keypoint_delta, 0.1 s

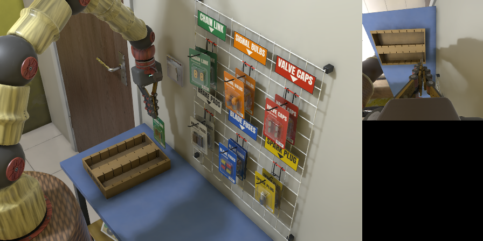R -106 1019 1287, 10 99 -14, 82 0 57, 0. Base. Camera 1249, -1 64 77, 100 1 0

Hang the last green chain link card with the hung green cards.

R499450490503500502496500497 B500500500
